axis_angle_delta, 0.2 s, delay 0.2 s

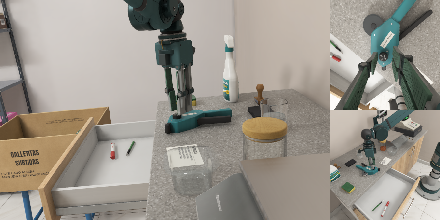R 1001 266 994, 0 0 -100, -1 -100 0, 42. Camera 306 -412 1287, 65 70 -30, 71 -70 -10

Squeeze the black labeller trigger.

position: 5.3 -3.6 0.8; rotation: 0.03 0.01 -1.00 14.9; gripper: 10.8
